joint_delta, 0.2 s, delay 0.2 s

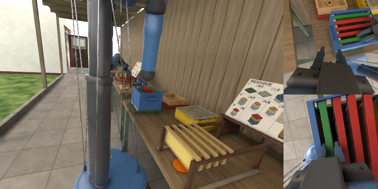R joints -41 1 93 8 -71 -19, 401 103 894, 21 35 -91, 86 -51 0, 24. L joints 35 0 109 41 -103 -75, 454 305 1010, 39 -50 -77, -79 -61 0, 36. Torso joints 809. Base. Camera -564 -690 1227, 75 59 -29, 64 -76 9

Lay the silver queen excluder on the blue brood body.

R498501565492436521499 L490498513498504522500 B500500500
